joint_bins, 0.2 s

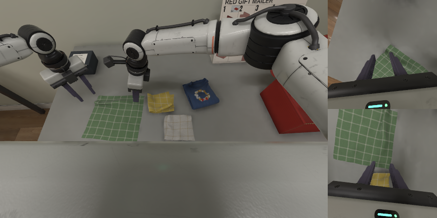R joints 87 -4 -107 70 92 -62 -15, 469 122 78, 6 19 -98, 100 -1 6, 48. L joints 75 60 -88 94 82 -80 -101, 465 346 78, -2 0 -100, 69 -72 -1, 48. Torso joints 396. Base. Head 0 62. Camera 134 0 566, 47 0 -88, 0 -100 0

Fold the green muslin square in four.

130 128 126 138 125 126 143 95 128 132 127 138 127 129 157 95 128 128 128 128 128 128
